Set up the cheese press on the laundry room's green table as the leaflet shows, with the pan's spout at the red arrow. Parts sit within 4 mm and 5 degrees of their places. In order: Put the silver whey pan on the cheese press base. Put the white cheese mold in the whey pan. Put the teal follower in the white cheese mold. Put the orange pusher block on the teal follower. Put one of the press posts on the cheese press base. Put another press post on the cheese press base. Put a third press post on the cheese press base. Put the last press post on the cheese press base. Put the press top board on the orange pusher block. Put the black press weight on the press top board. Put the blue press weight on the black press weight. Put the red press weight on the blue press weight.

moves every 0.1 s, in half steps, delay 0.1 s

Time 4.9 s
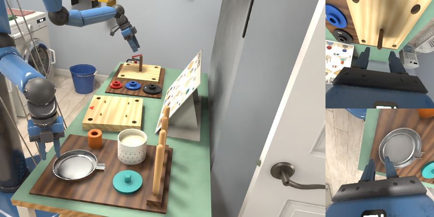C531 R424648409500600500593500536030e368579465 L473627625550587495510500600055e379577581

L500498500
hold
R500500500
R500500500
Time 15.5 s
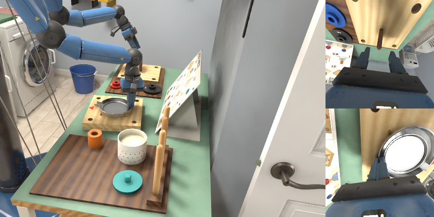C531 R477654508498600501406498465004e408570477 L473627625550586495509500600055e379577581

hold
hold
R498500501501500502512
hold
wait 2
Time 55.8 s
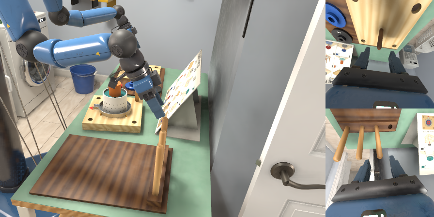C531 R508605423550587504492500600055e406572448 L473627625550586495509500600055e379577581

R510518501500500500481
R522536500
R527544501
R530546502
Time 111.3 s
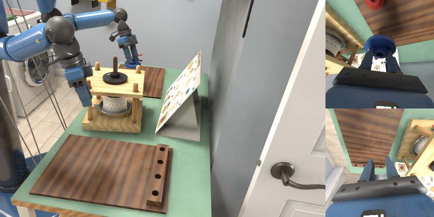C531 R450609433525597505477501597034e368579464 L473623569534591476558500582037e374579571

L488426422
L487430418
L488436415
L488440415
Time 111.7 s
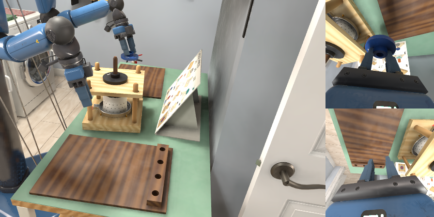C531 R449609433525597505477501597034e368579464 L470607552534591476558500582037e374579569

L487442413
L484442410
L484444410
L485444412
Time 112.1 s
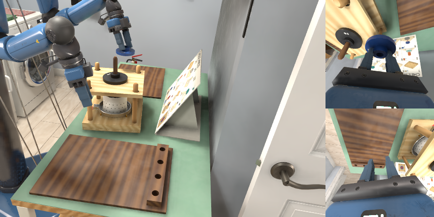C531 R450609433525597505477501597034e368579464 L467595533534591476558500582037e378578565

L485444412
L485448412
L487464413
L486484421
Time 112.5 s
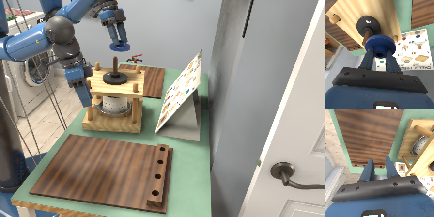C531 R450609433525597505477501597034e368579464 L464585516534591476558500582037e385576558

L489510447
L495526477
L496520498
hold
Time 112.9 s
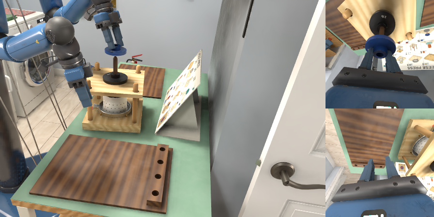C531 R450609432525597505477500597034e368579464 L462586501534591476558500582037e386575553

L499496503
hold
L499500498
L497510499
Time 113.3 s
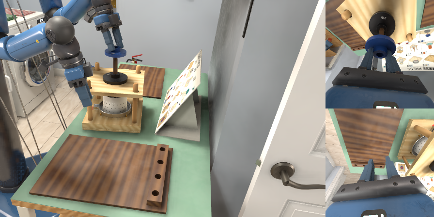C531 R450609433525597505477501597034e368579464 L462587501534591475558500581037e385575554

L497520502
L497524502
L497526502
L498536501
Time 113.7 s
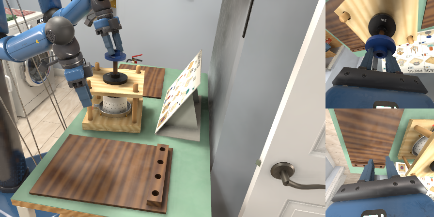C531 R450609433525597505477500597034e368579464 L462591501534591476558500581037e383576555

L498548501
L498550501
L498546501
L498534501
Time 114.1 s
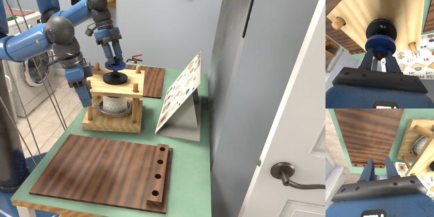C531 R450609433525597505477500597034e368579464 L462602501534591476558500581037e380577558

L498520501
L497508499
hold
hold
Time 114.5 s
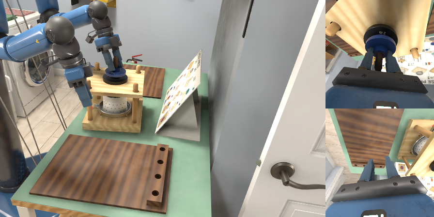C531 R450609433525597505477500597034e368579464 L462607501535591476558500581037e378577559

hold
L500502500500500500515
hold
hold
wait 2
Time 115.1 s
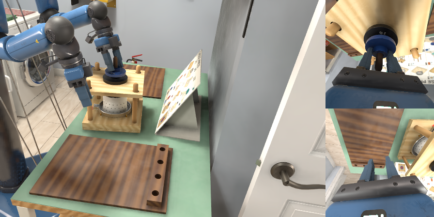C531 R449609433525597505477501597034e367579464 L461608501535591475558500581049e378577559

hold
hold
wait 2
L483484511
L468468524
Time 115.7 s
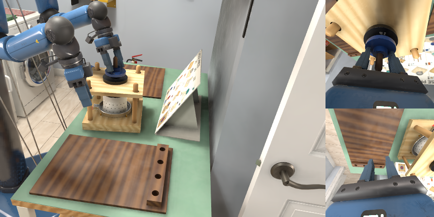C531 R449609433525597505477500597034e368579464 L461608501535591476558500581052e378577559

L453458538
L447458554500500500518
L461486573
L481518589
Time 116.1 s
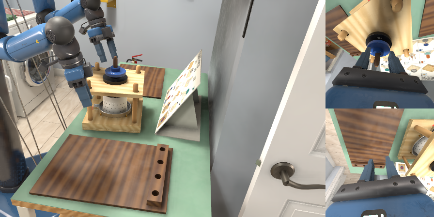C531 R449609433525597505477500597034e368579464 L452600509535590475558500581052e371579564

L495536594
L502544594
L504548590
L501548590
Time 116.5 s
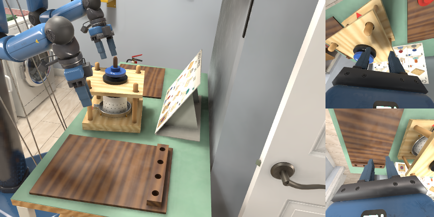C531 R449609433525597505477500597034e368579464 L450606530534590475558500581052e359579571

L501546590
L501546590
L501550590
L502554587
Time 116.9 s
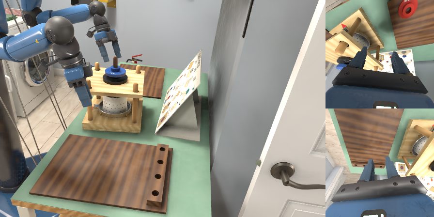C531 R449609433525597505477500597034e368579464 L450617550535590475558500581070e352579570

L504562579
L503570570
L502578554
L501580538
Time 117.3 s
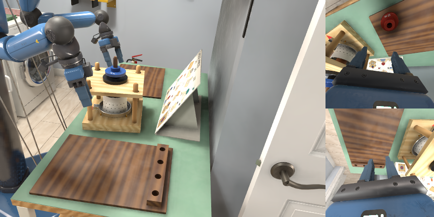C531 R449609433525597505477500597034e368579464 L451631567535590475558500581070e352579567

L500566522
L500546507
L501524502
hold
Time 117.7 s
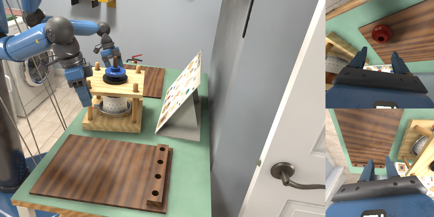C531 R449609433525597505477500597034e368579464 L451645573535590475558500581070e355579567

hold
hold
hold
hold
L500518500500500500486
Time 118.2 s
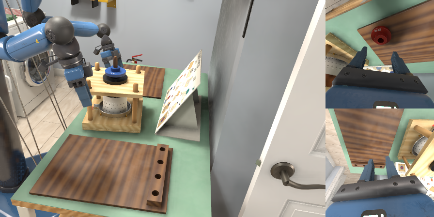C531 R449609433525597505477500597034e368579464 L451646573535591475558500581070e355579567

L499538498
L499546498
L500548500
L500542500
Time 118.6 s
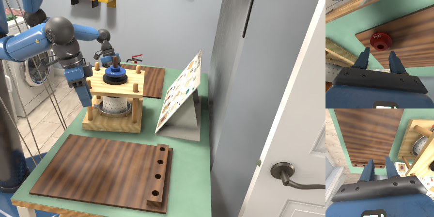C531 R449609433525597505477500597034e368579464 L451654572535591475558500581056e356579567

L500530500
L500514500
hold
hold
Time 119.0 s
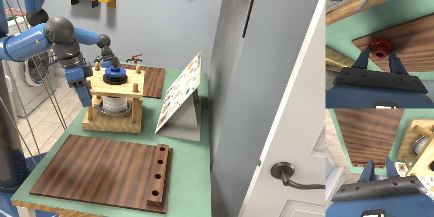C531 R449609433525597505477500597034e368579464 L451660573535591475558500581056e358579568

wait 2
L500500500500500500460
L500500500500500500460
L500500500500500500460
hold
L500498500500500500460
L500498500500500500461
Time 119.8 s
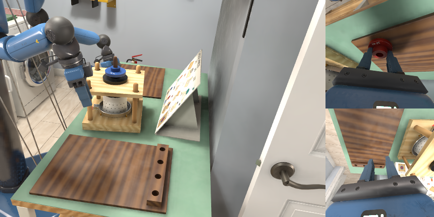C531 R449609433525597505477500597034e368579464 L451660572535591475558500581038e358579568

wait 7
L500496500
hold
hold
hold
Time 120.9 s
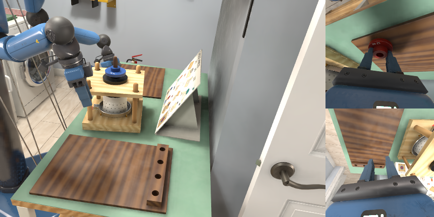C531 R449609433525597505477500597034e368579464 L451660573535591475558500581038e358579568

L500472500
L500442500
L497416499
L498398497
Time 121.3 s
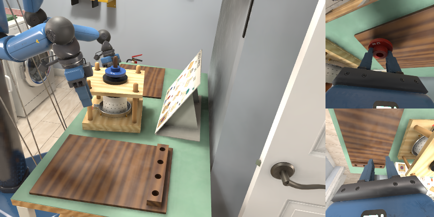C531 R450609433525597505477501597034e368579464 L451652573534591476558500581038e356579567

L502394482
L506398465
L509406449
L512414435
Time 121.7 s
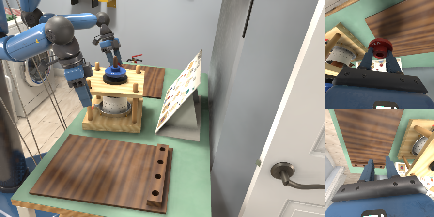C531 R449609433525597505477501597034e368579464 L452629567535591476558500582038e353579567

L511420426
L511424419
L512430416
L514434415
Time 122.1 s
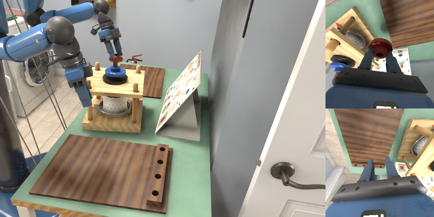C531 R449609433525597505477501597034e368579464 L454612551535591476558499582038e356579569

L515434414
L514434412
L511436411
L511436411
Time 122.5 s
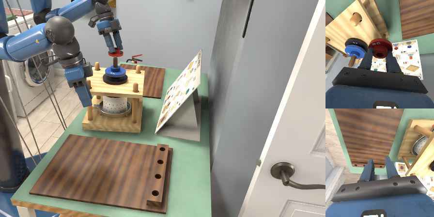C531 R450609433525597505477501597034e368579464 L457598531535591476558500582038e366579568

L514434412
L514438412
L513450413
L510470417
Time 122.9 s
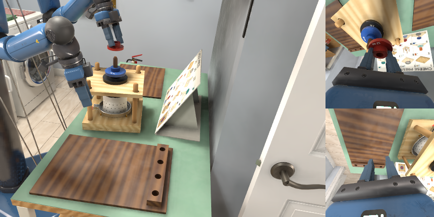C531 R449609433525597505477501597034e368579464 L460586514535591476558500582038e381577560

L508500442
L502526475
L499522496
hold
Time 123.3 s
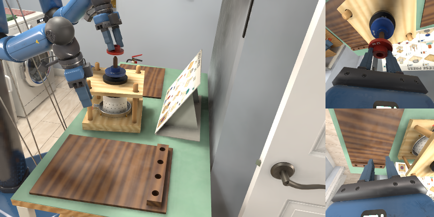C531 R450609432525597505477500597034e368579464 L462586501534591476558500582038e385575554

hold
hold
L499512498
L499524498
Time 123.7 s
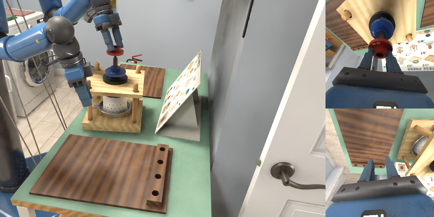C531 R449609433525597505477501597034e368579464 L462587501535591475558500581038e385575554

L498528501
L498526501
L498534501
L498540501
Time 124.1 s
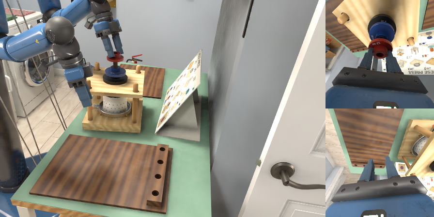C531 R449609433525597505477500597034e368579464 L462594501535591475558500581038e382576556

L498534501
L500522500
L498510501
hold
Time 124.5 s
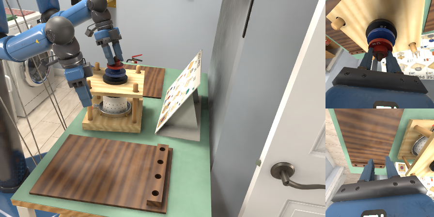C531 R450609433525597505477500597034e368579464 L462601501535591475558500581038e380577557

hold
hold
L500500500500500500513
hold
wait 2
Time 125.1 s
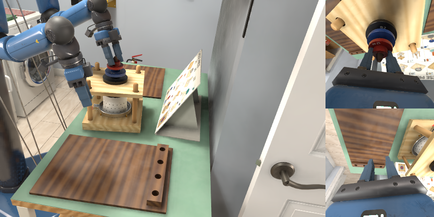C531 R449609433525597505477500597034e368579464 L462601501535591475558500581038e380577558

hold
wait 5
L497500499
hold
hold
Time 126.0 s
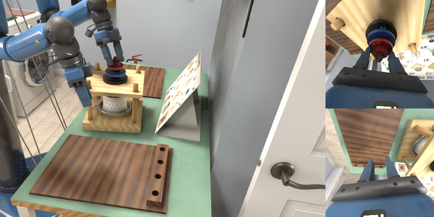C531 R449609433525597505477500597034e368579464 L461601501535591475558500581051e379577558

L500500500
hold
L498498501
L485486510
L471472521
L465458537500498500500
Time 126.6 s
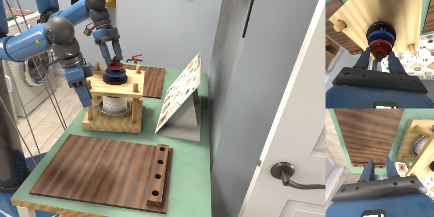C531 R450609433525597505477500597034e368579464 L459599503535591475558500581051e379577558

L464454555500496500500
L481468574500494500500
L498488589500494500500
L498500597500494500500
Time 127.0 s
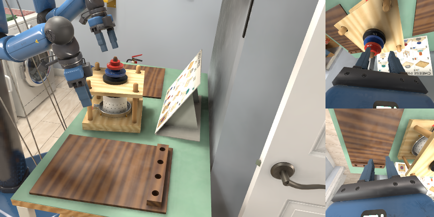C531 R449609433525597505477500597034e368579464 L454591516536590476555500583051e373578563

L488506596
L480508590
L477508582
L482506564
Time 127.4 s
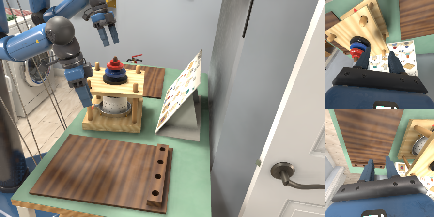C531 R450609433525597505477500597034e368579464 L451593537536590477554500584051e364579569

L488504544
L494502520
hold
L500500500
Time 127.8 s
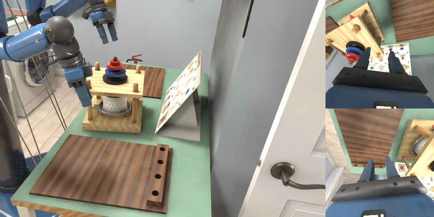C531 R449609433525597505477500597034e368579464 L448593545536590477554500584051e358579570

hold
hold
hold
L500500500
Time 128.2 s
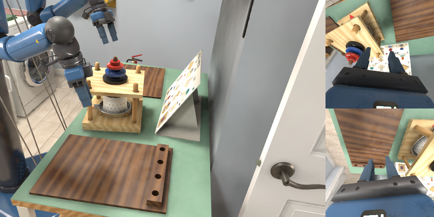C531 R449609433525597505477500597034e368579464 L448593545536590477554500584051e358579570

hold
hold
hold
hold
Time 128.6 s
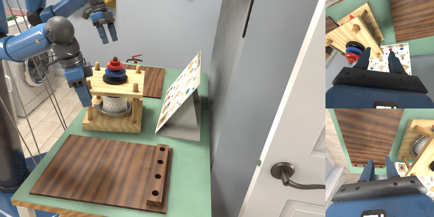C531 R449609433525597505477500597034e368579464 L448594545536590477554500584051e358579570

hold
hold
hold
hold
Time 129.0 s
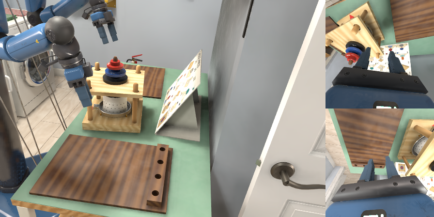C531 R449609433525597505477500597034e368579464 L448594545536590477554500584051e358579570

done
